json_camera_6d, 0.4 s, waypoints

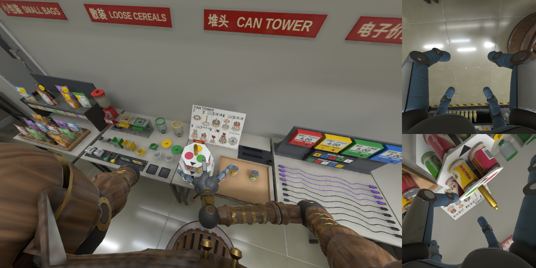R 21 188 766, -3 -45 89, -9 -89 -45, 73, tips 0 -46 178, 146 0 157, 0 46 179, -146 0 158. L -749 476 785, 0 65 76, 89 -34 29, 120, tips 0 70 179, 69 0 179, 0 -69 179, -69 0 179. Base. Camera 934, 0 -65 -76
{"right": {"position": [0.021, 0.188, 0.766], "rotation": [-0.995, 0.096, 0.010, -0.090, -0.889, -0.450], "gripper": 0.073, "thumb": [0.000, -0.046, 0.178], "index": [0.146, 0.000, 0.157], "middle": [0.000, 0.046, 0.179], "ring": [-0.146, 0.000, 0.158]}, "left": {"position": [-0.749, 0.476, 0.785], "rotation": [-0.451, -0.678, 0.581, 0.893, -0.345, 0.291], "gripper": 0.120, "thumb": [0.000, 0.070, 0.179], "index": [0.069, 0.000, 0.179], "middle": [0.000, -0.069, 0.179], "ring": [-0.069, 0.000, 0.179]}, "base": [0.000, 0.000, 0.000]}

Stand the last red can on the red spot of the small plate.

{"right": {"position": [0.071, 0.192, 0.780], "rotation": [-0.913, 0.376, -0.157, -0.350, -0.921, -0.171], "gripper": 0.073, "thumb": [0.000, -0.046, 0.178], "index": [0.146, 0.000, 0.157], "middle": [0.000, 0.046, 0.179], "ring": [-0.145, 0.000, 0.158]}, "left": {"position": [-0.749, 0.476, 0.785], "rotation": [-0.451, -0.678, 0.580, 0.893, -0.344, 0.291], "gripper": 0.121, "thumb": [0.000, 0.070, 0.179], "index": [0.070, 0.000, 0.179], "middle": [0.000, -0.070, 0.179], "ring": [-0.070, 0.000, 0.179]}, "base": [0.000, 0.000, 0.000]}
